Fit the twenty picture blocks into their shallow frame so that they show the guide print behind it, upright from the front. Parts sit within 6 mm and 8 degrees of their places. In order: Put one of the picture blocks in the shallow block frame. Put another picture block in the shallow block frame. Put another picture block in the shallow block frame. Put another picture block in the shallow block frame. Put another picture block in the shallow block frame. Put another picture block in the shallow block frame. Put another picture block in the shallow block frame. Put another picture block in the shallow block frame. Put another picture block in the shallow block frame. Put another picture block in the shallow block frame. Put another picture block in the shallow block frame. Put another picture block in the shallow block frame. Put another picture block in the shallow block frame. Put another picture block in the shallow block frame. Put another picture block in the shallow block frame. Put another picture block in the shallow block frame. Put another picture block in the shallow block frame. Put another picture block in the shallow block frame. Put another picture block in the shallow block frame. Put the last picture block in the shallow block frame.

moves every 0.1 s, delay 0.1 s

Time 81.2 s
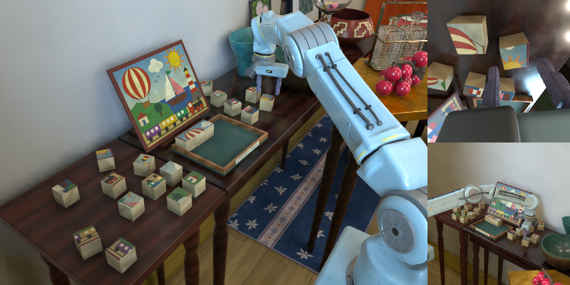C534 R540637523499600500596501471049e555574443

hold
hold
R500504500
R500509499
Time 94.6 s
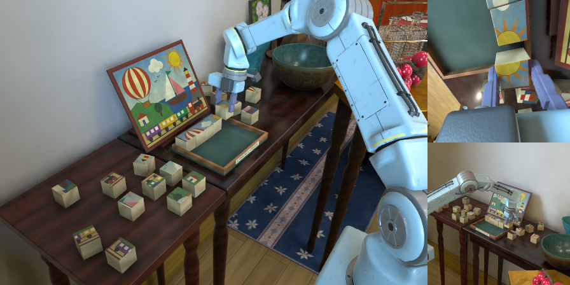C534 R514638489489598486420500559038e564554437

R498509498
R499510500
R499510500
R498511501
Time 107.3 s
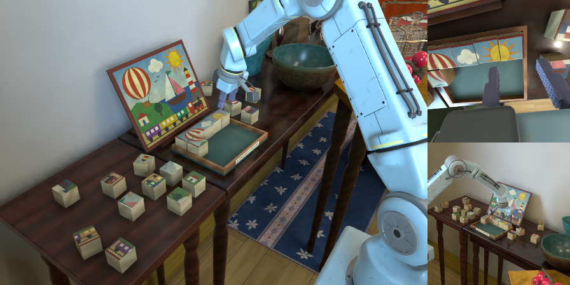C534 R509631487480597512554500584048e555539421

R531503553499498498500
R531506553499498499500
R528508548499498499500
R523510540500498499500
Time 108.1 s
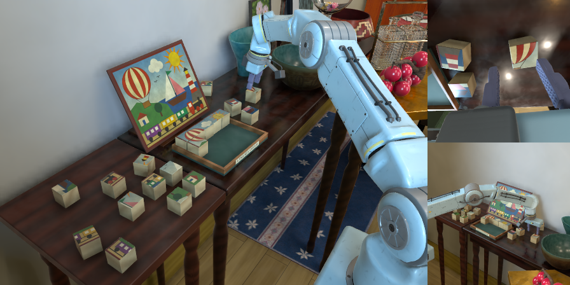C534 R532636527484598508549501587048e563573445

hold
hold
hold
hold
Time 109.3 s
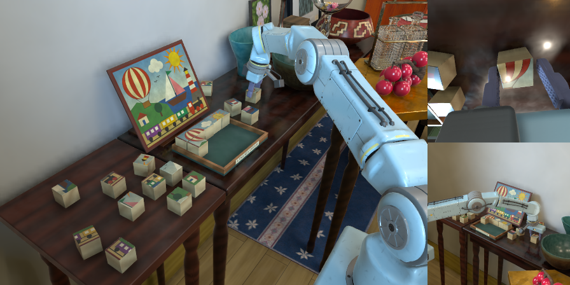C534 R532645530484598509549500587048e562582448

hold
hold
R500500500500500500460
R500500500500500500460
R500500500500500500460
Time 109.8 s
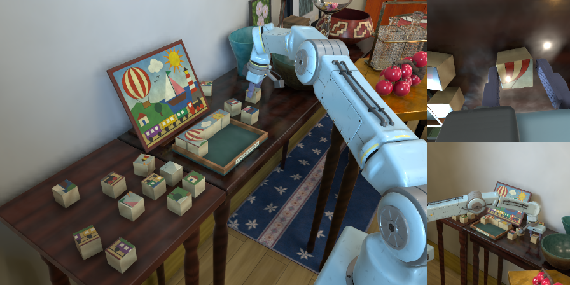C534 R532645530484598509549500587044e562582448

R500500500500500500460
hold
hold
R500496499
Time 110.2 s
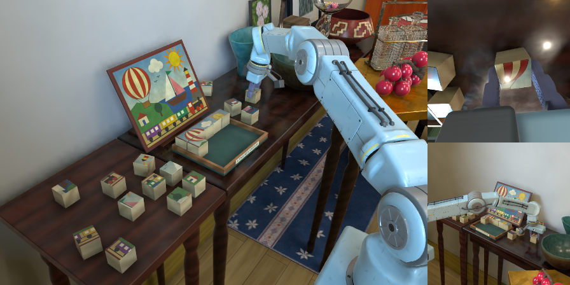C534 R532645530484598509549500587038e562582448

R499489497
R498479491
R496469480500501500500
R494468469
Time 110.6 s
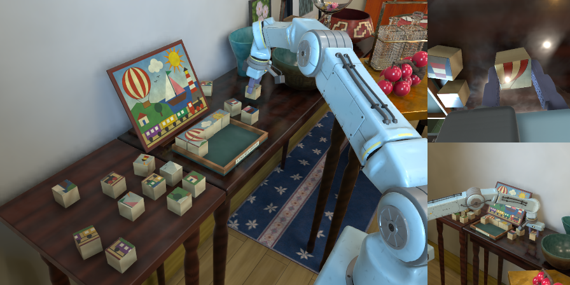C534 R532639527484598509550500587038e563577447

R491477461500501499500
R488487457500502499500
R483493452500502500500
R480498448499502500500
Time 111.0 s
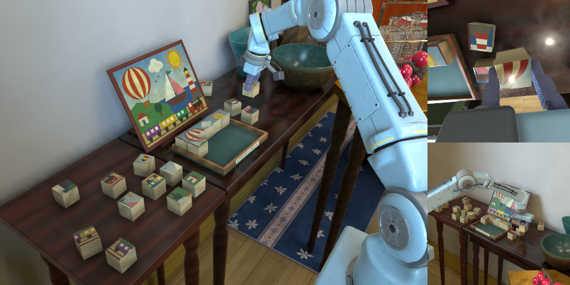C534 R526629507484598510553499585038e562548432

R475500445499502500500
R471501444499502500500
R468501444500503499500
R465502445500503499500
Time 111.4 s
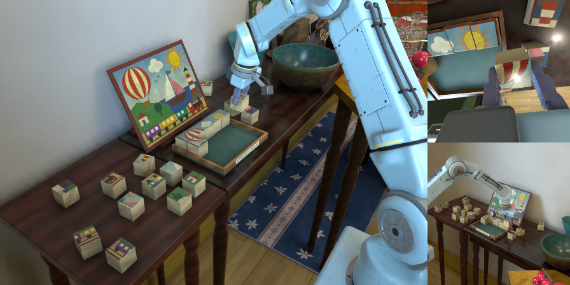C534 R516630485485598510555500583038e558538422

R463502448500502500500
R466502455499502500500
R475501468
R484501481
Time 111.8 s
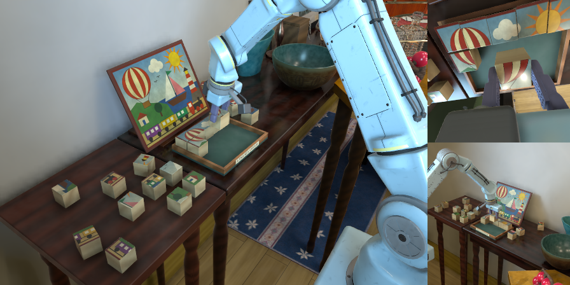C534 R501631463485598510558500581038e549531409

R493500491500500500500
hold
hold
hold
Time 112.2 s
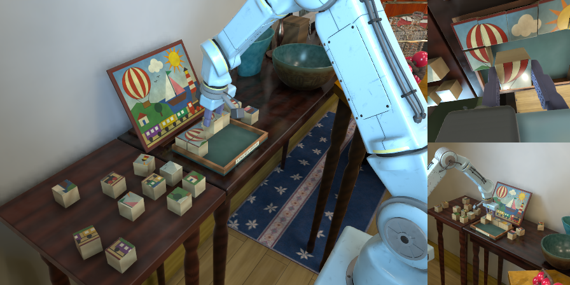C534 R499631460485598510558500581038e546530406

hold
R500505500
R500510501
R500517501
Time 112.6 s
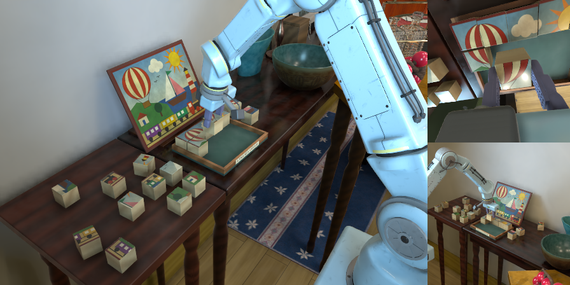C534 R499632460485598510558500581038e546530406

R500521500
R498521499
R497519499
R496514499
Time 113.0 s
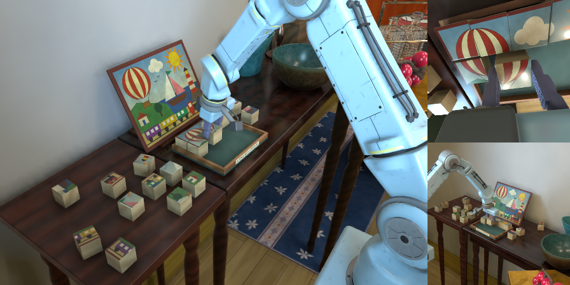C534 R498642460485598510558500581038e543535410

R495507500
R496502500
hold
hold
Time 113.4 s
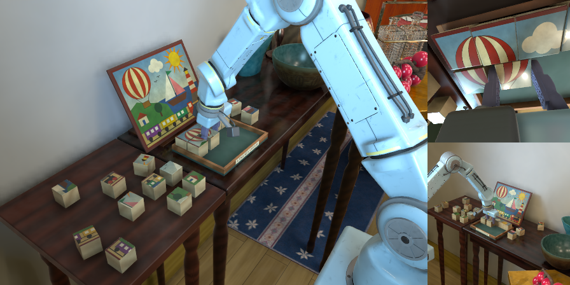C534 R496644460486598510558500581038e541536411

R500500500500500500510
hold
hold
hold
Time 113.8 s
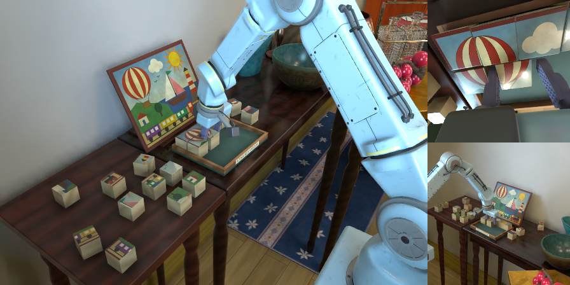C534 R496644460486598510559500581048e541536411

R500499500
R500494500
R500488500
R500479500
R499473499
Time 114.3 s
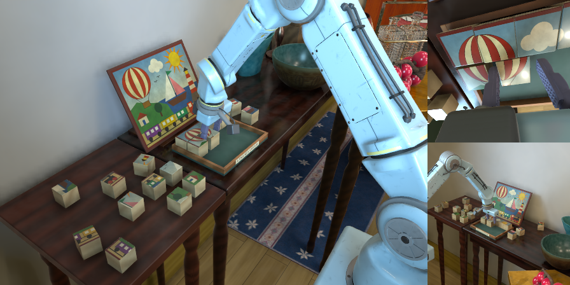C534 R496641460486598510558500581048e542535410

R496476494
R491485486499499499500
R483493474497499497500
R477499462497499495500
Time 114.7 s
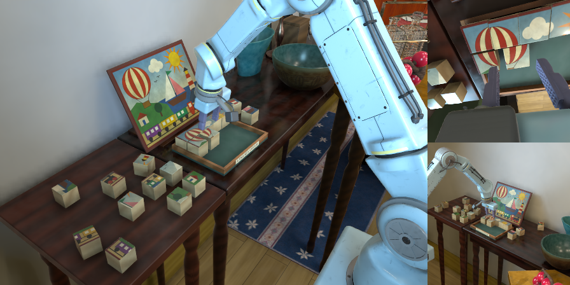C534 R494631457486599510558500581048e544530404

R471504454497499494500
R469508450496499494500
R470511452496499495500
R474512457497499495500
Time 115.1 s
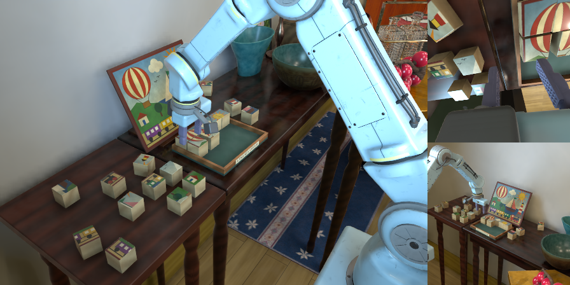C534 R483633437494600504557500582048e534530395

R481509468497499496500
R488506481498500498500
R495502492
hold
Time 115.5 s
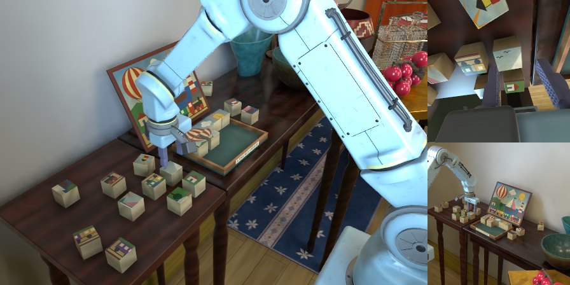C534 R474637422499600500556500583048e526533389

hold
hold
R500504500
R500509500500499500500
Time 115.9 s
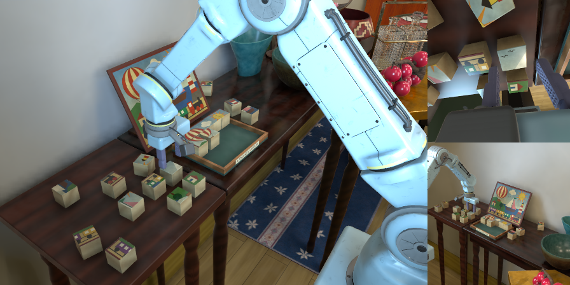C534 R474637422499600500556500583048e526533389

R500515501
R500519501
R500516501
R501511501
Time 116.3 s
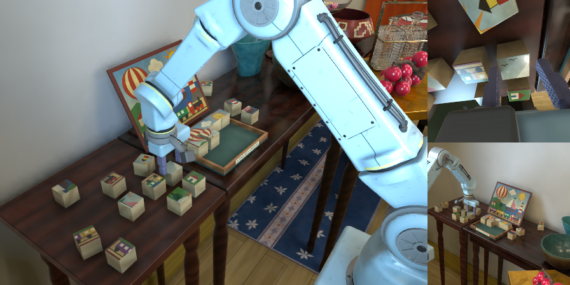C534 R474643422499600500556500583048e524536391

hold
hold
R500500500
hold
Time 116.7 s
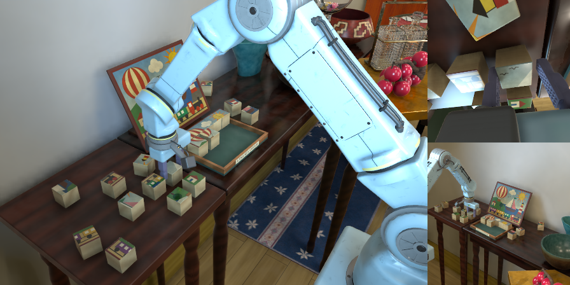C534 R474646423499600500556500583048e523537392

R500500500500500500460
R500500500500500500460
R500500500500500500460
R500500500500500500461
hold
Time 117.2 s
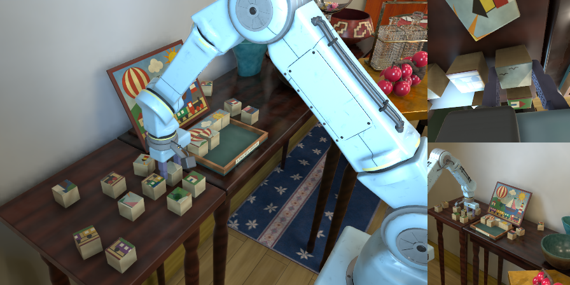C534 R474646423499600500556500583039e523537392

hold
R500499500
R500493500
R501485501
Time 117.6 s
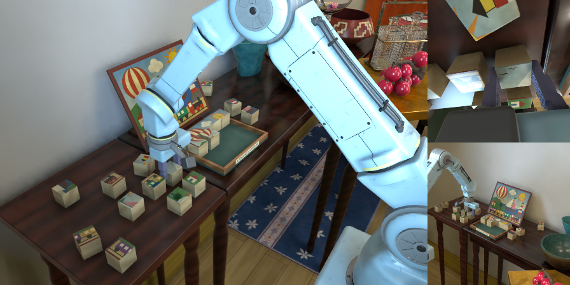C534 R474645423499600500556500583038e523536391

R504474506
R509467514
R518472526500501500500
R526481537
